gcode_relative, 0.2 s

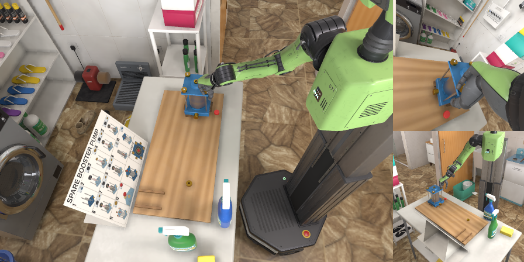R 398 -373 212, 0 0 -100, 51 -86 0, 16, tips 15 22 125, 16 62 124, 6 44 74, -10 40 66. Base. Camera 532 426 1169, -5 -54 -84, -98 19 -7

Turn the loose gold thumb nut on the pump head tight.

G91 G1 X1.2 Y-7.5 Z-0.2 A0.1 B0.0 C-2.6 S21.5
M100 (index) -0.3 3.4 0.3
